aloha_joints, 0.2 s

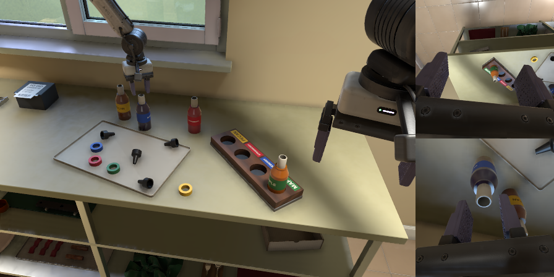R joints 23 75 -122 109 -16 -33 -115, 11 -449 169, 0 0 -100, 72 -70 0, 40. L joints 54 46 -62 109 67 -98 55, 483 234 457, 0 0 -100, 0 -100 0, 94. Torso joints 692. Base. Camera 849 169 718, -74 -31 -60, -40 92 2
[0.939, 0.801, -1.078, 1.905, 1.171, -1.714, 0.967, 1.00, 0.402, 1.312, -2.132, 1.894, -0.272, -0.579, -2.004, 0.42, 0.692, 0.000, 0.000, 0.000]

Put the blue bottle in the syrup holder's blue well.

[0.939, 0.801, -1.078, 1.905, 1.171, -1.714, 0.967, 1.00, 0.383, 1.272, -2.122, 1.845, -0.282, -0.571, -1.975, 0.42, 0.691, 0.000, 0.000, 0.000]
